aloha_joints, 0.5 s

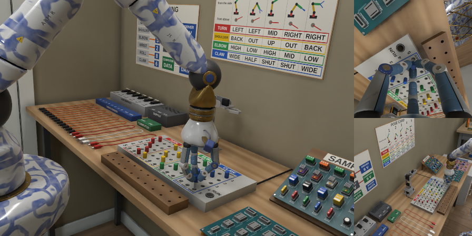R joints 12 32 -10 105 8 44 -147, 489 -156 41, 0 0 -100, -50 86 0, 7, tips 0 -11 146, 11 6 146, -9 5 146. Torso joints 502. Base. Camera -33 -687 415, 62 73 -29, 78 -63 7
[0.208, 0.558, -0.179, 1.833, 0.138, 0.760, -2.559, 0.05, 0.000, -0.011, 0.146, 0.011, 0.006, 0.146, -0.009, 0.005, 0.146, 0.502, 0.000, 0.000, 0.000]

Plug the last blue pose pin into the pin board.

[0.210, 0.579, -0.172, 1.840, 0.141, 0.733, -2.558, 0.00, 0.000, 0.000, 0.139, -0.005, -0.003, 0.136, 0.005, -0.003, 0.137, 0.502, 0.000, 0.000, 0.000]
